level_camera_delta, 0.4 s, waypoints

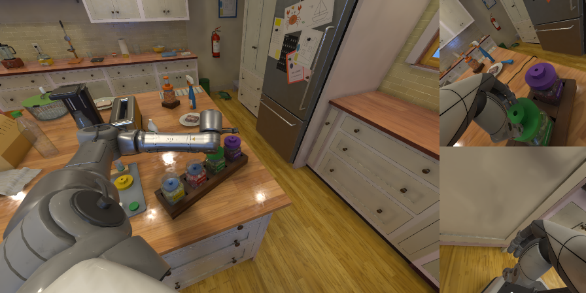R 220 1129 -328, 0 100 0, -23 0 -97, 30, tips 15 28 134, 25 74 135, 6 74 135, -11 74 131. L -25 512 598, 0 100 0, 11 0 -99, 34, tips 14 -25 134, 26 -76 136, 7 -74 136, -11 -44 71. Base. Head 35 40. Camera 1601, 0 65 76, 100 0 0

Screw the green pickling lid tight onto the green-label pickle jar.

R500500500500500500499t500500500i500500500 L500502501500548500481t503468489i498519495m499517493r500500495
